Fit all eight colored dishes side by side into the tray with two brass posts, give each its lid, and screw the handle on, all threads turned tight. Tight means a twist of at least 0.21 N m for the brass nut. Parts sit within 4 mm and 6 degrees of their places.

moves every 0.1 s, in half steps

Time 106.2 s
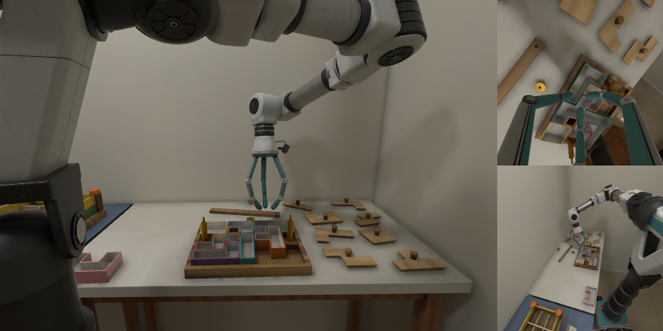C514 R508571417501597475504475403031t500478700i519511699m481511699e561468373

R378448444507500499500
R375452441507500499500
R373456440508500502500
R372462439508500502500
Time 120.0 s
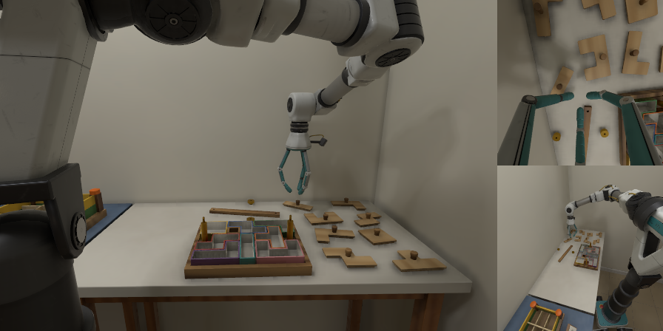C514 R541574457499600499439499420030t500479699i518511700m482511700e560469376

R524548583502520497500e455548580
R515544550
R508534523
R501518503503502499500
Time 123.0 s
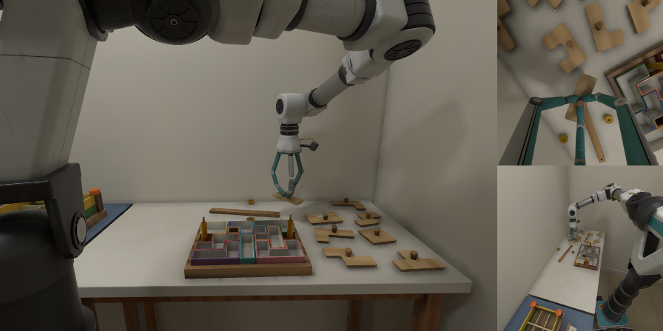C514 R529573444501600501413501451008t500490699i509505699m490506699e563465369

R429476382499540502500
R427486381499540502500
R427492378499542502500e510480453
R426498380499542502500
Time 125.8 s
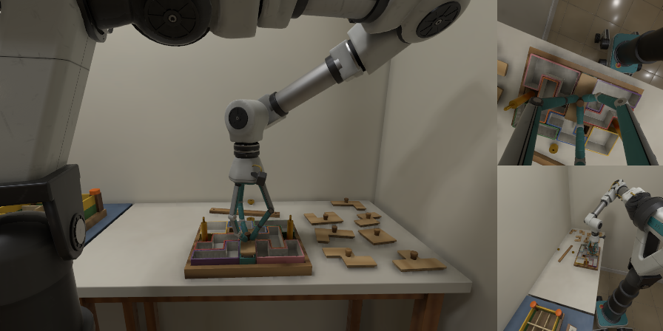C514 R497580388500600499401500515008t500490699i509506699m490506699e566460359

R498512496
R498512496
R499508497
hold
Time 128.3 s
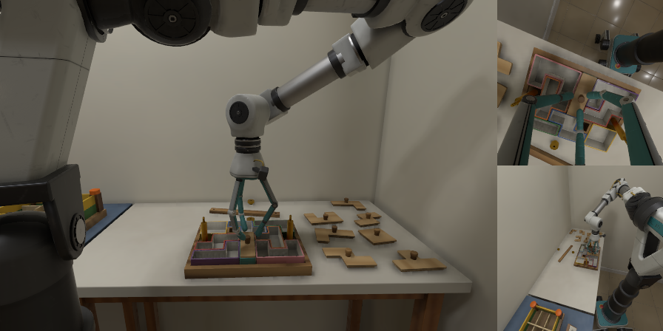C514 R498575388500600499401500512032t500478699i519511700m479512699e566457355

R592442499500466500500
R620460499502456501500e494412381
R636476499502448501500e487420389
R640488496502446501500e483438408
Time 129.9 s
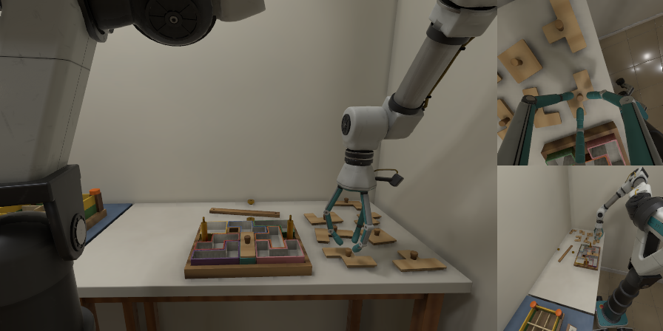C514 R560584386500600500423500437031t500478699i519511700m481511699e566442329

hold
hold
R496496500
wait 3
R497514498t500503500i496498500m503498500
R497530498t500504500i495497500m504498500
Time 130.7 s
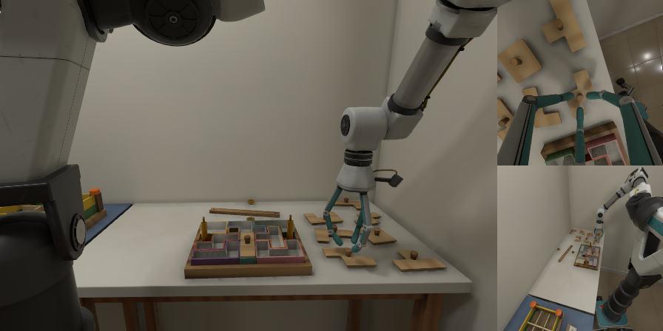C514 R560585386500600500423500437026t500480699i517510700m483510699e566442329

R496536500t500504500i495497500m504498500
R497530501t500504500i495497499m504498500
R497516501t500504500i495497499m504498500
Rt500504500i496497500m504498500
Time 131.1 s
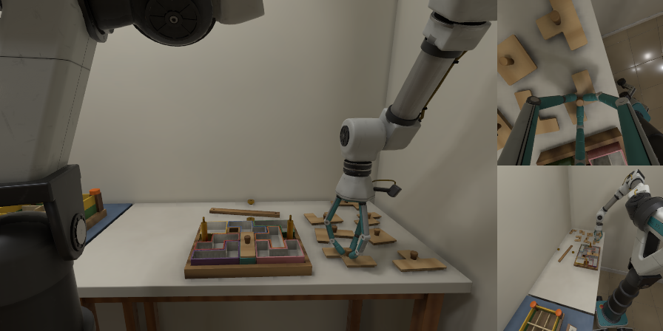C514 R560590387500600500423500437014t500486699i511506699m488507699e567445333

Rt500504500i497498500m504498500
R497498498t500499500i501500500m500499500
Rt500505498i493496497m507495497
Rt500511495i485491493m515491493
Rt500516494i480489491m520489491
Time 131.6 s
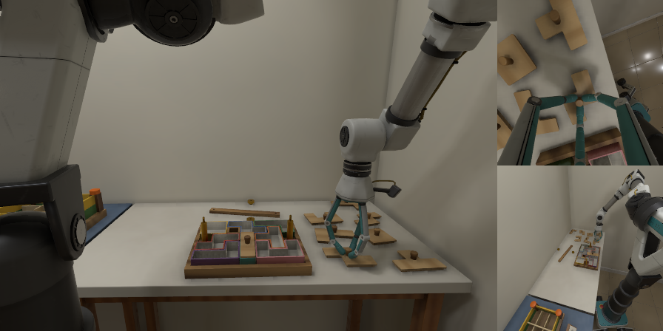C514 R560591386500600500423500437010t500488698i509505699m490506699e567445333

R496494500
R495476502m519489492
R490454501
R475428507e493476464
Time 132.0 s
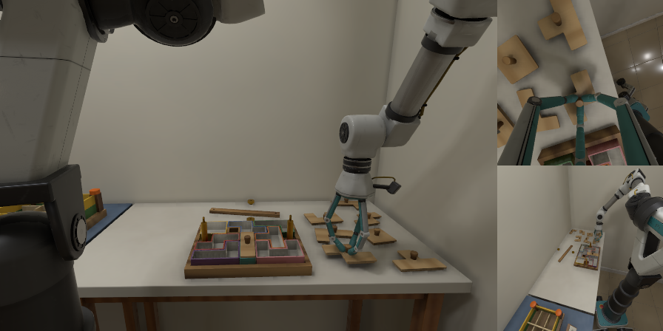C514 R559587387500600500423500437009t500488698i508504698m490506699e566443332

R457412515
R443402523
R436402524
R433402524e490476481
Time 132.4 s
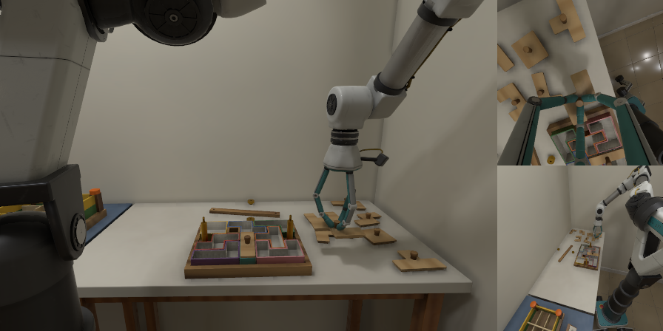C514 R551571390500600500423500437009t500488698i508504698m490506699e564437326

R430408527500498500500e494484487
R412426533
R394450541
R374476548
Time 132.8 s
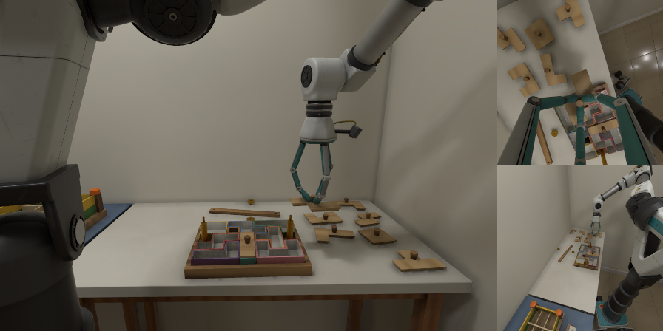C514 R536557396500600501423501436009t500488698i508504698m490506699e564435327

R364492554499498502500m518488491
R361506555e516576615
R367518551
R386544543500498500500
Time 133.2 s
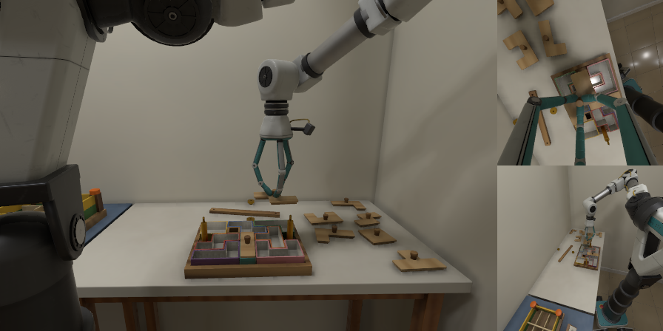C514 R512558405500600500424500435008t500488698i508504698m490506698e566446346

R410568534
R429582524
R444580519
R462566511
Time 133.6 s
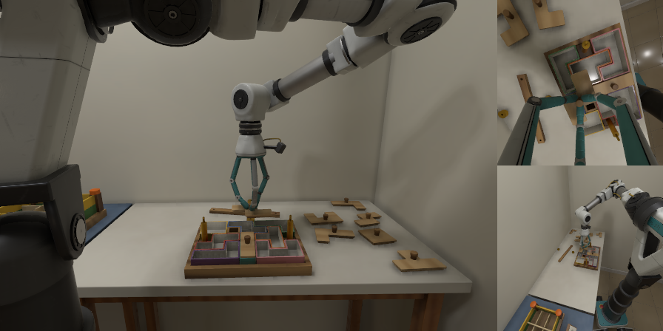C514 R498571411500600499424500435008t500488698i508504698m490506698e564462365

R479548504
R491526500
hold
R499500497
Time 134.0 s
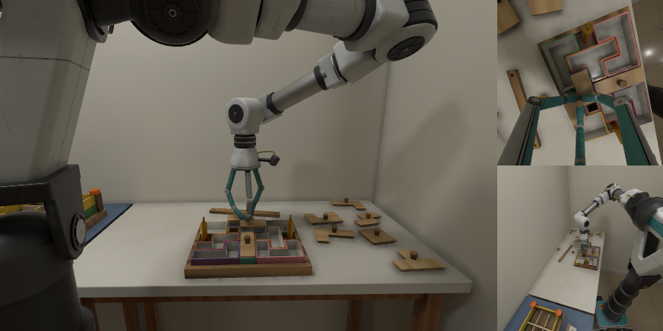C514 R496578412500600500424500435008t500488698i508504698m490506698e563466370

hold
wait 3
R498496496
R498496495
hold
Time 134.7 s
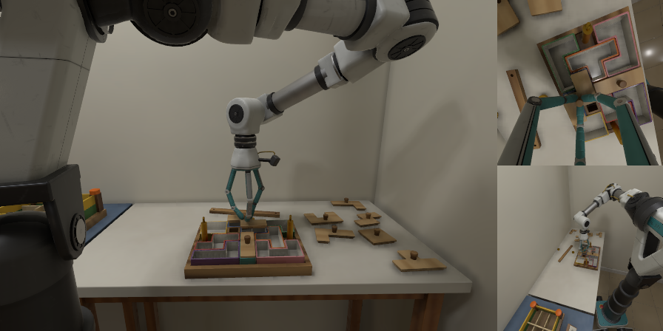C514 R496578412500600500424500435008t500488698i508504698m490506698e563466369

R499498497
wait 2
Ri483489492m518487492
R498500495
R498504495502502501500
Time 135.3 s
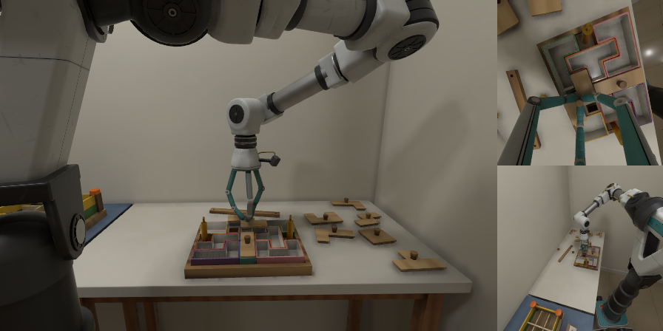C514 R496578412500600500424500435008t500488698i508504698m491506698e563466369

R498508495
R500510496
R499512497
R499512497
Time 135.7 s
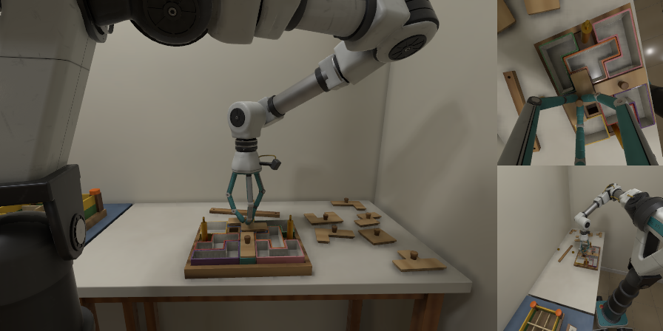C514 R496581412499600501424500435008t500488698i508504698m491506698e563466369

R498512496
R498508496
hold
hold
R499500497t500510497i488493496m512491495
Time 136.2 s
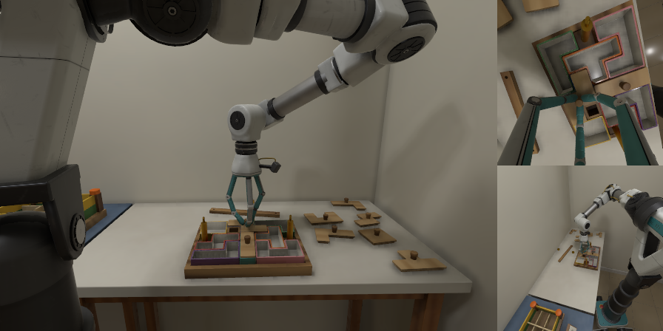C514 R496582411499600501424500435009t500488698i508504698m490505698e562467370

Rt500503499i496498499m504497499
Rt500499500i501500500m499500500
Rt500499500i501501500m499501500
Rt500498500i502501500m498501500
Rt500498500i502501500m498501500
Rt500493500i508505500m494504500
Rt500491501i510506501m492505501
Rt500491502i510507502m492505502
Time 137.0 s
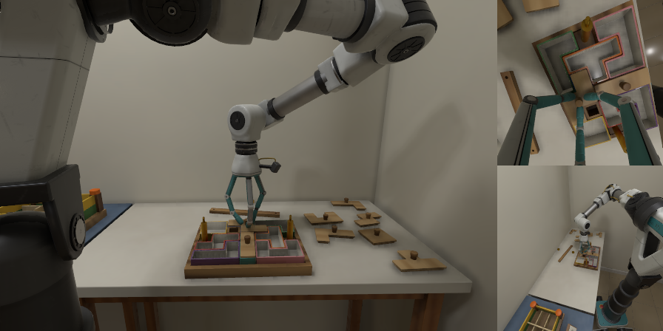C514 R496582411499600501424500435023t500481698i515508698m484509698e562467370

Rt500493502i508505502m493504502
R499498497t500496501i504503501m497502501
R499482497t500503499i495497499m505497499
R501462498t500511497i487492496m513492496
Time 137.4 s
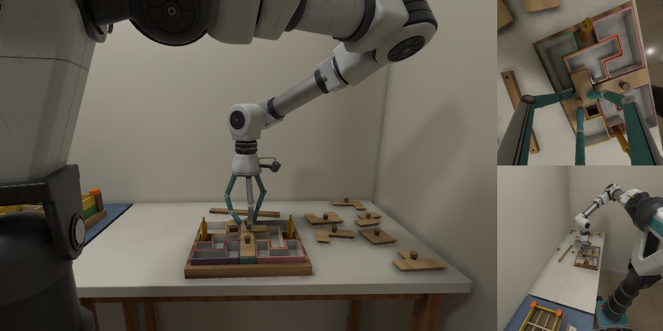C514 R496581411500600501424500435031t500477699i519511699m482511699e563466370

R512438502t500516495i480489493m520489493
R531430511t500497502i505503502m494503502
R565444523500502500500
R594466537t500491503
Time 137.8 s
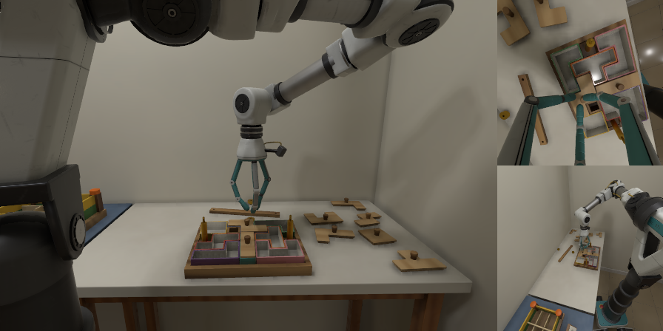C514 R501571414500600501424500436023t500481699i515509698m485509699e565459363

R615486544500504500500m497502501e509464452
R621496546
R621504546
R622508544501502498500
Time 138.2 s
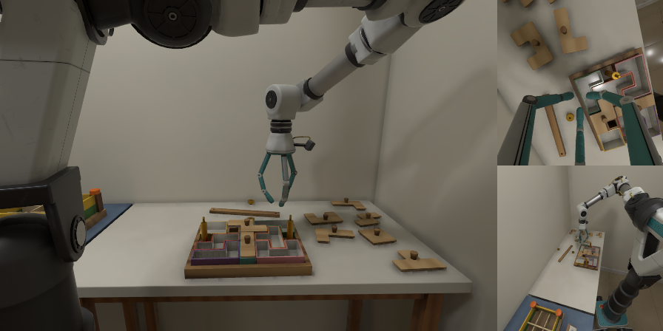C514 R523570422499600500422499437030t500479700i518510699m481510700e566454356

R619514545501504498500
R618518546
R617524545501504498500
R612530543
